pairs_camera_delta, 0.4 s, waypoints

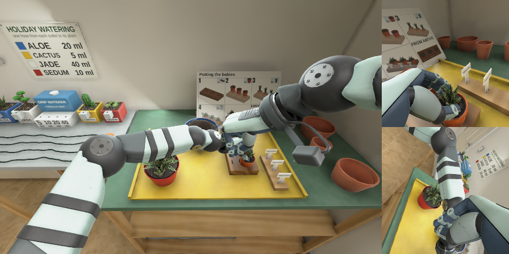R 95 54 347, 3 74 67, -87 -31 38, 0, tips 13 34 103, 20 40 105, 5 40 104, -8 35 51. L 219 107 592, 61 73 30, -43 62 -65, 22, tips 13 -22 104, 20 -59 105, 5 -56 104, -8 -36 48. Base. Camera 550, 0 -76 -64

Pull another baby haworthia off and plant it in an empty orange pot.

R: position x=+0 y=+0 z=-1 rotation rx=+0.0 ry=+0.4 rz=+0.3 grip=+1 thumb thumb_x=+0 thumb_y=+1 thumb_z=-1 index index_x=+0 index_y=+0 index_z=+0 middle middle_x=+0 middle_y=+0 middle_z=+0 ring ring_x=+0 ring_y=+0 ring_z=+0 | L: position x=+0 y=-2 z=-1 grip=+14 thumb thumb_x=+0 thumb_y=+7 thumb_z=+1 index index_x=+0 index_y=-6 index_z=+0 middle middle_x=+0 middle_y=-8 middle_z=+1 ring ring_x=+0 ring_y=+2 ring_z=+6 | base forward=+0 left=+0 turn_left=+0.0
